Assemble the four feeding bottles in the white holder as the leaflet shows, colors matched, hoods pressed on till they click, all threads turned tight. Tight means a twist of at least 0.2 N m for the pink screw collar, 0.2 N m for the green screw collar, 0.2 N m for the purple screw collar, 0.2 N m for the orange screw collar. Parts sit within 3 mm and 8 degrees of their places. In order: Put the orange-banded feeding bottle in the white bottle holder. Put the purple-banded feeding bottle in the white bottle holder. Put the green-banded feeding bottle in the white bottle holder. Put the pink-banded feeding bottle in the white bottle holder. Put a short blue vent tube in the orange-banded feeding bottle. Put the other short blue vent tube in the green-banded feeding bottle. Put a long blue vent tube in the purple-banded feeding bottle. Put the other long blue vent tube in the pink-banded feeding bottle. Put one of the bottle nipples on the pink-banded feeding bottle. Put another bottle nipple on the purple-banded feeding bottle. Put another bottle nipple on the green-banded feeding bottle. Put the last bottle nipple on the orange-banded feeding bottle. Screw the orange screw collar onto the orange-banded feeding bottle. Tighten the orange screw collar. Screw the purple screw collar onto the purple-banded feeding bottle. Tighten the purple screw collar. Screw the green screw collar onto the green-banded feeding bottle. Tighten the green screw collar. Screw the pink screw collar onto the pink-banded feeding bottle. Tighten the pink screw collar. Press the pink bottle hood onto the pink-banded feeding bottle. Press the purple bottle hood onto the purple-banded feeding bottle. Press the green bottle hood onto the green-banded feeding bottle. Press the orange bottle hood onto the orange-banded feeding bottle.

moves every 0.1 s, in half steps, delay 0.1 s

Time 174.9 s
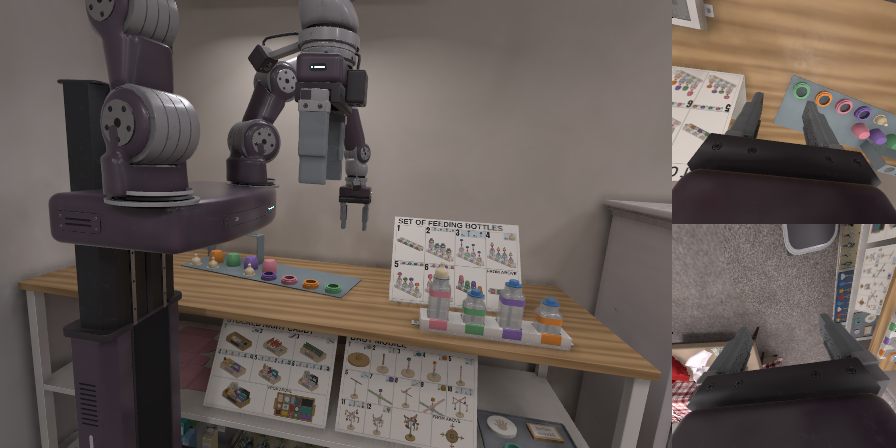C511 R498512358500600500519500598094e442421381 L517559531501600500403501522056e491441508

L402508562
L401512561
L402514562
L402514562
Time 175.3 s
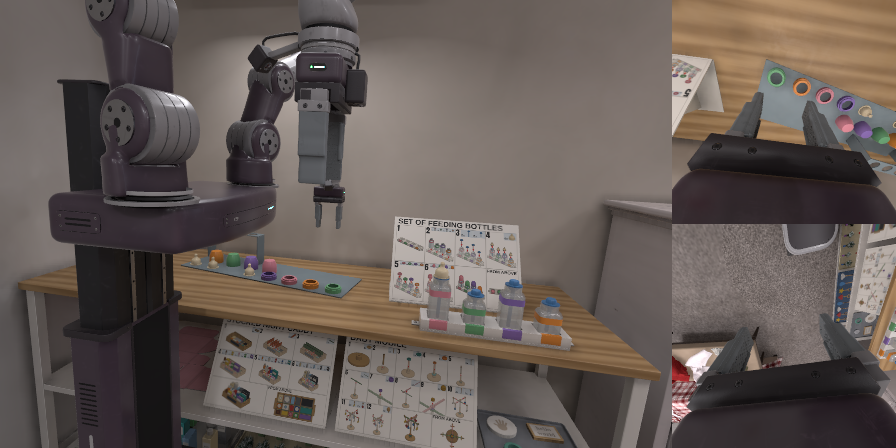C511 R498512358501600500519500598094e442421381 L497561543501600499402502522056e480441518

L402516562
L402518562
L402520562502498503500
L404522561
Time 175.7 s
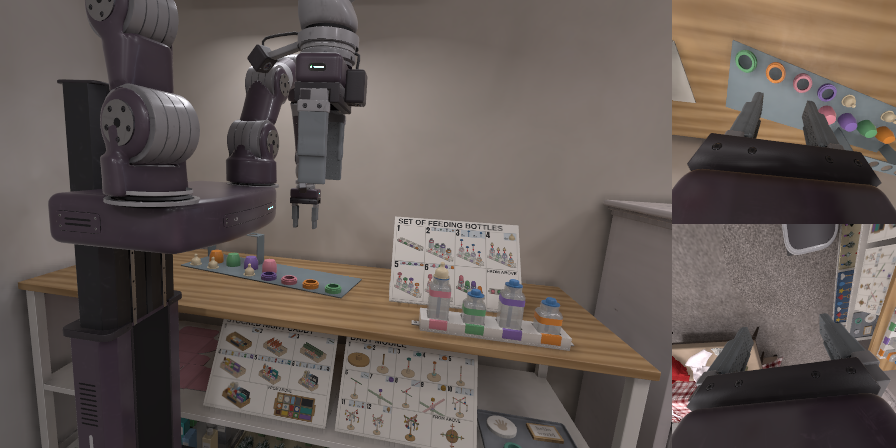C511 R498512358501600500519500598094e442421381 L477565556502600500402502522056e469444527

L403524560
L403524560
L404526561
L406528560
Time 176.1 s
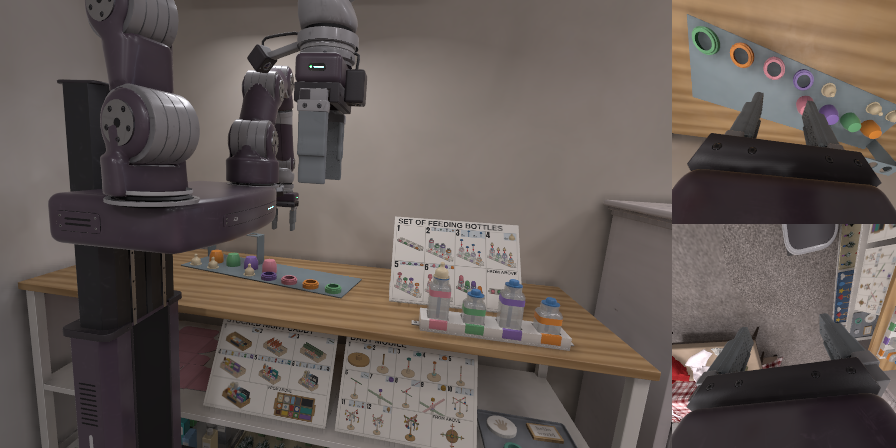C511 R498512359501600500519500598094e442421381 L460569567501600500402501521056e456450536

L406532560501498502500
L407534559
L409538558
L409540558
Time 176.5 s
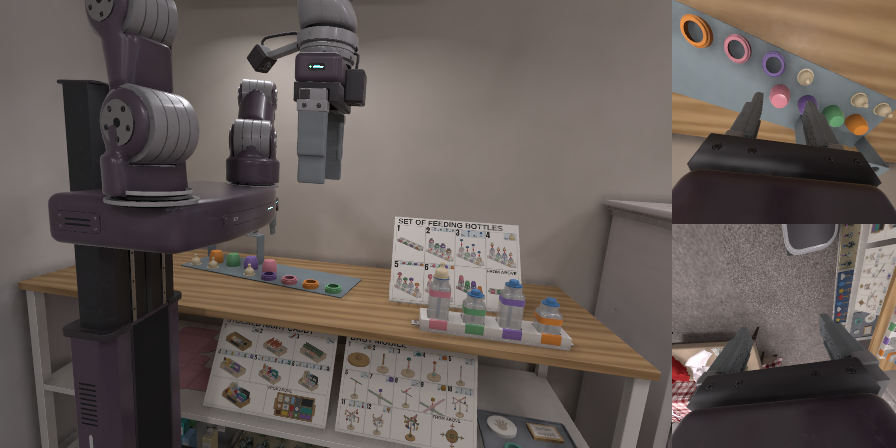C511 R498512359501600500519500598094e442421381 L438577581501600499402501521056e443460544

L411546557
L414552555
L421560548
L431566541502498503500
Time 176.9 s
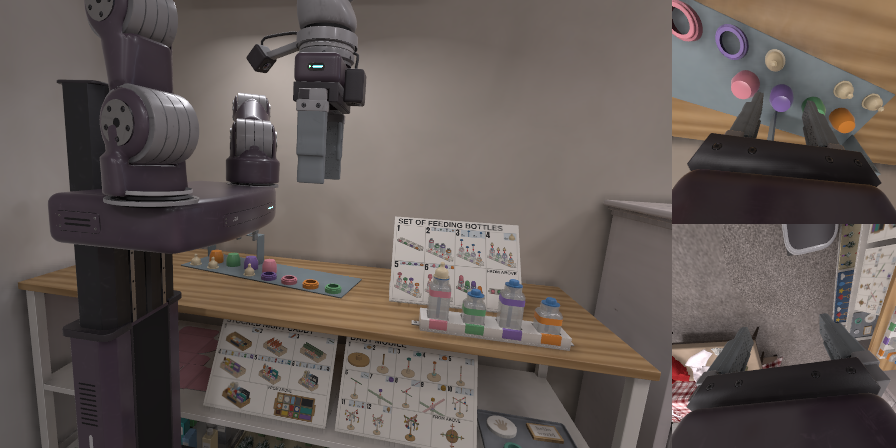C511 R497512359501600500519500598094e442421381 L422586592501600499402501521056e432475549

L451564531
L471556518
L487538506
hold
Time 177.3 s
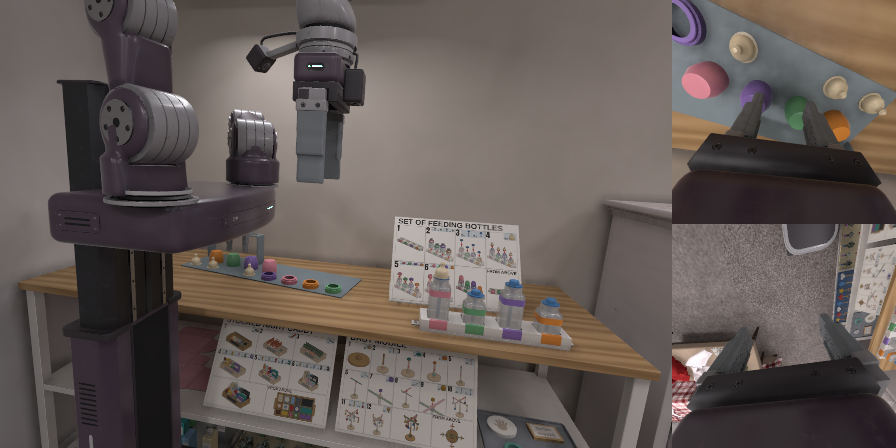C511 R497512359501600500519500598094e442421381 L411600599500600499402501520056e426492552

hold
L502498499
hold
B497500500
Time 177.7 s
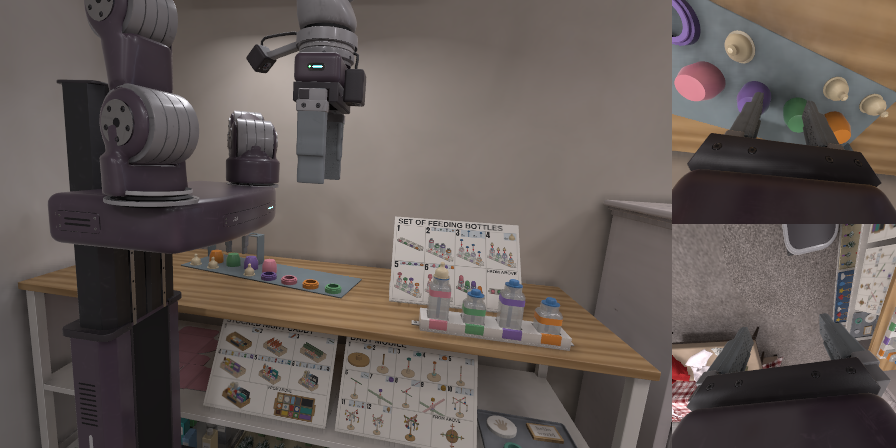C511 R497512358501600500519500598094e442421381 L410601599500600500402500520056e426495552

B487500500
B473500500
B460501500
B450501499
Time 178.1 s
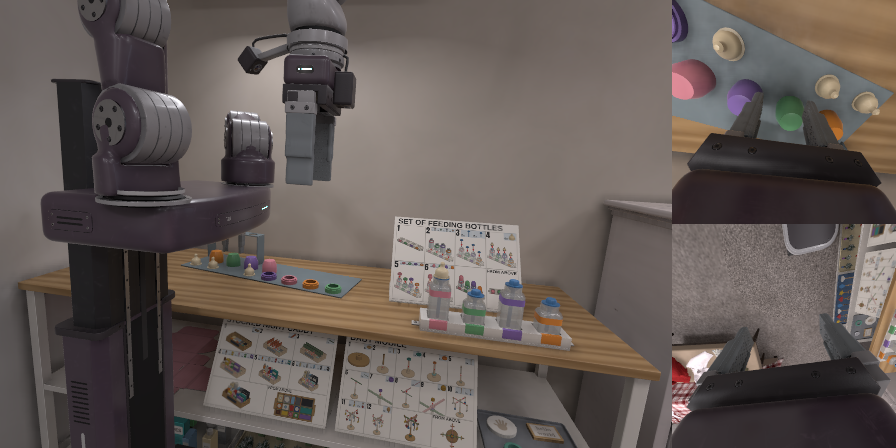C511 R492512360500600500519500598094e437421382 L405601600499600500402499520056e421495553

B444501499
B444500500
B448500500
B456500500
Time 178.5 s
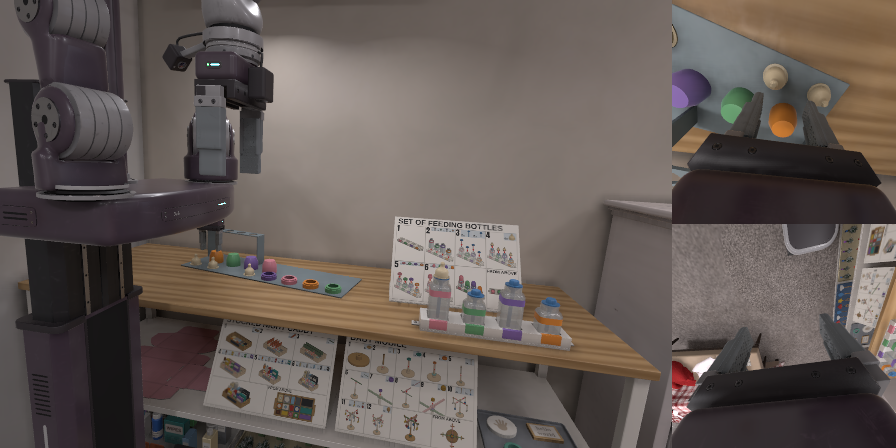C511 R467511365501600500519500598094e415421387 L380601605500600500402500520056e399495557

B468501500
B482500500
hold
hold
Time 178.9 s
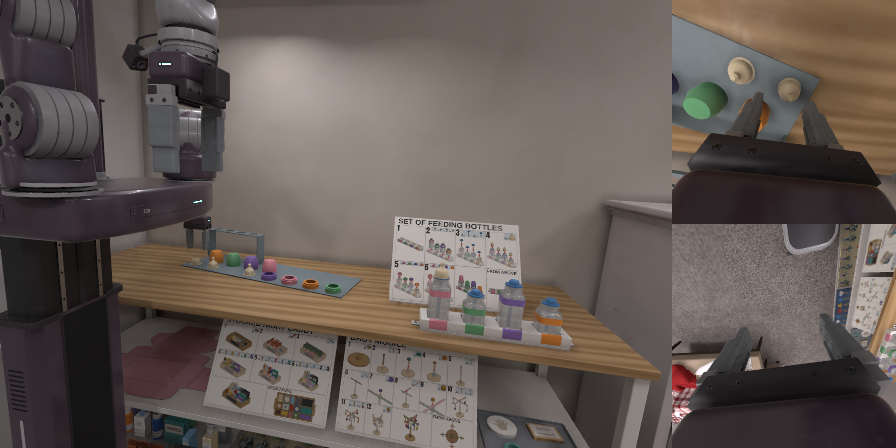C511 R455511367501600500519500598094e402421389 L369601607500600500402500520056e385494560

hold
hold
hold
hold
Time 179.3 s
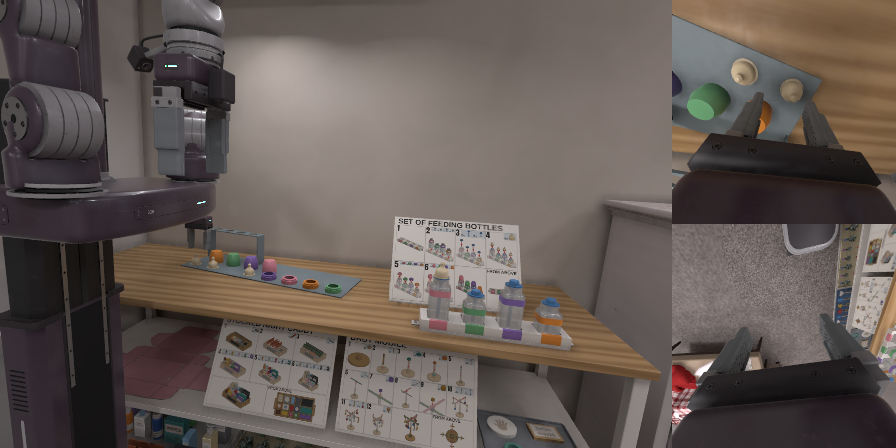C511 R457512366501600500519500598094e401421389 L370601607500600500402500520056e385495560

hold
hold
hold
hold
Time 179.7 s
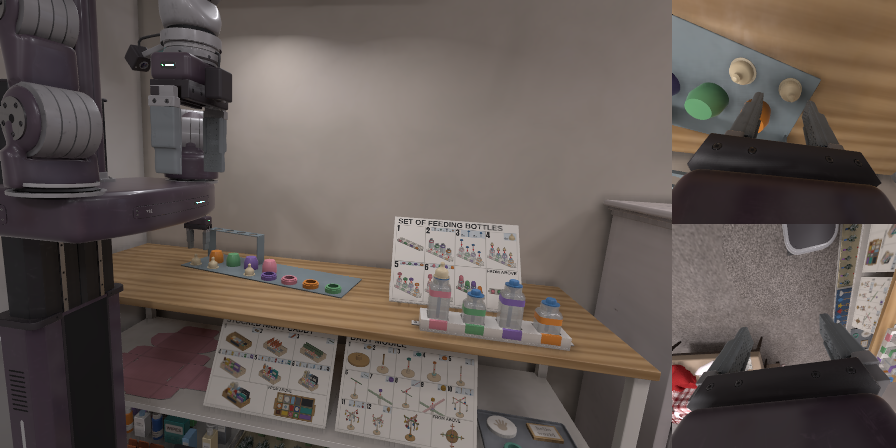C511 R456512366501600500519500598094e401421389 L370601607500600500402500520056e385495560

hold
hold
hold
hold
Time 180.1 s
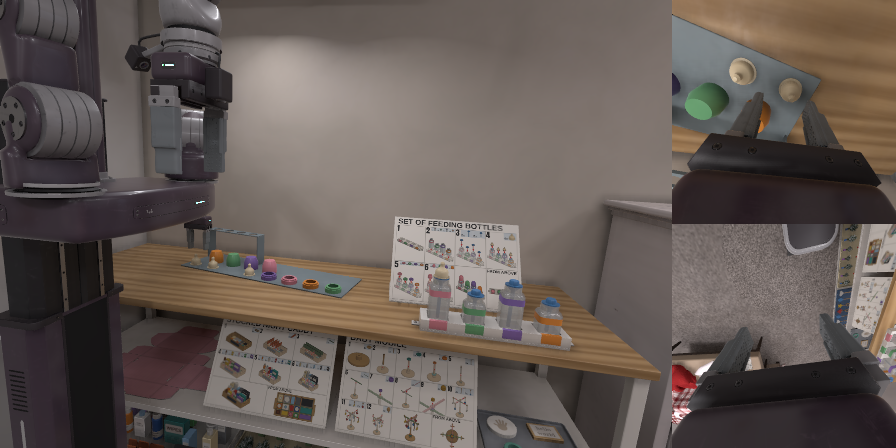C511 R456512366501600500519500598094e401421389 L370601607500600500402500520056e385495560

hold
hold
L502498496
L504498495
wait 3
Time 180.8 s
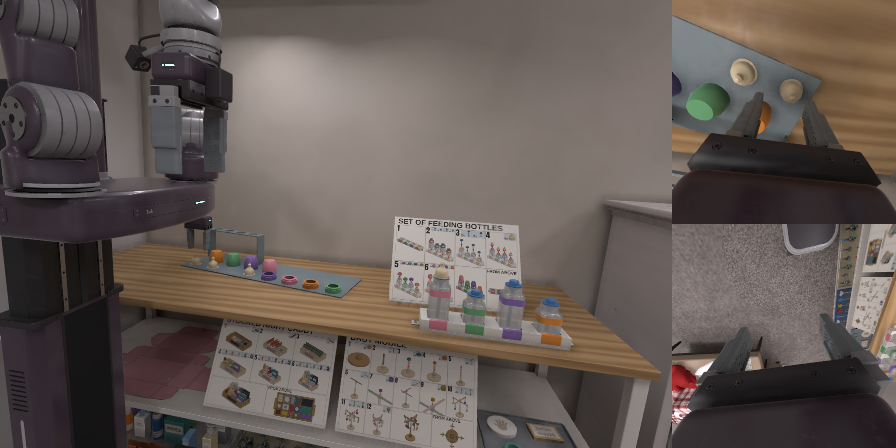C511 R456512366501600500519500598094e401421389 L370601607500600500402500520056e385494560

L494516502
L487534506
L485544507
L489544505
